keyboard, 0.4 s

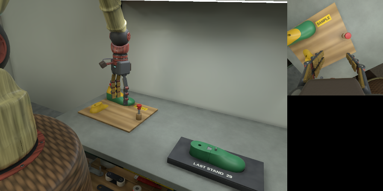R -93 379 871, 1 100 -2, 55 -2 -84, 82. Camera 495, 1 38 92, 100 -4 0

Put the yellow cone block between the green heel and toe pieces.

> a79 f9 w67 q12 x12
